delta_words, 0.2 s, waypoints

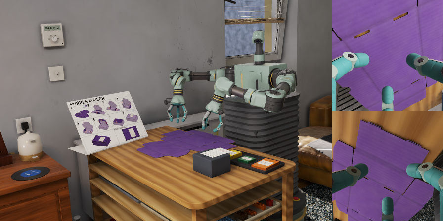R 41 488 2092, -8 94 -33, 89 22 40, 61, tips 0 -39 146, 33 19 147, -33 19 146. L 201 485 1870, -34 94 3, -66 -22 -72, 59, tips 0 38 146, 32 -19 147, -32 -19 147. Base. Camera 1312, -1 20 98, 100 6 0

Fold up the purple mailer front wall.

R right 18 down 15 near 49 tipaway 7 ccw 3 tipright 1 open 10t500496500i505503500m495503500 L right 51 down 5 away 17 tipaway 4 cw 1 tipleft 4 close 22t500494499i492505498m508505498 B500500500
